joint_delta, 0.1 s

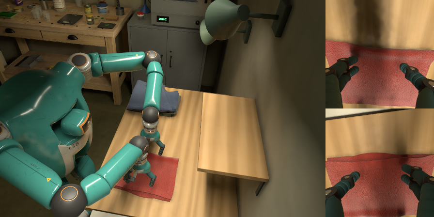R joints 84 30 -78 93 81 -84 -107, 413 -3 863, -1 -2 -100, -99 -13 1, 85, tips 0 -50 146, 12 52 147, -12 52 147. L joints 82 59 -86 114 -96 72 81, 390 163 863, -1 -1 -100, 99 14 -2, 83, tips 0 50 146, 12 -51 147, -12 -51 147. Torso joints 486. Base. Camera 682 -506 1783, -25 71 -66, 93 35 3

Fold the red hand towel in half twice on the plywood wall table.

R494500499495498506494490t500506500i500494500m500494500 L494497497496493496500491t500494500i500505500m500505500 B500500500
